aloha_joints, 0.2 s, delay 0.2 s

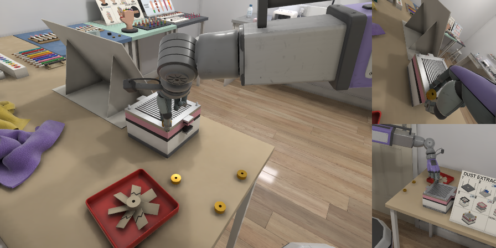R joints -20 79 106 -37 -70 81, 669 126 881, -1 0 -100, 63 -77 -1, 27, tips 15 25 122, 23 67 123, 7 67 123, -8 29 66, -17 31 57. Torso joints 695. Base. Camera 391 517 1216, 40 -71 -58, -85 -52 5
[-0.358, 1.378, 0.106, -0.646, -1.227, 1.416, 0.29, 0.015, 0.025, 0.122, 0.023, 0.067, 0.123, 0.007, 0.067, 0.123, -0.008, 0.029, 0.066, -0.017, 0.031, 0.057, 0.695, 0.000, 0.000, 0.000]

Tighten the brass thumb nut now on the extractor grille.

[-0.218, 1.358, 0.052, -0.216, -0.745, 0.358, 0.34, 0.015, 0.024, 0.122, 0.024, 0.071, 0.123, 0.007, 0.071, 0.123, -0.009, 0.030, 0.075, -0.017, 0.031, 0.068, 0.695, 0.000, 0.000, 0.000]
